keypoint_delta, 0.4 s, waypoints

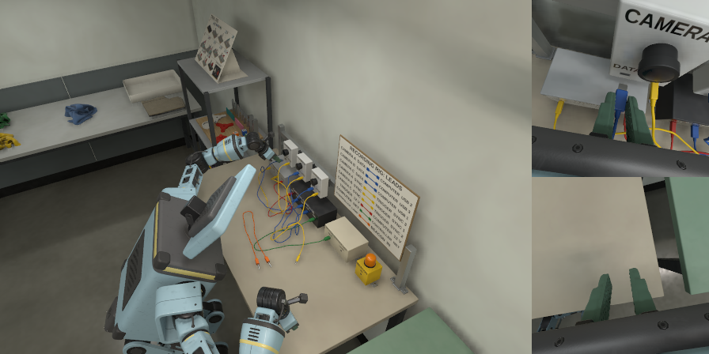R 38 1166 647, 31 94 16, 45 0 -89, 25. L 15 1139 1564, 58 77 28, 43 0 -90, 15. Base. Camera 1310, -3 63 78, 100 4 0

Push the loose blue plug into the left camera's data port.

R500500500 L511503503496495518508495491 B500500500
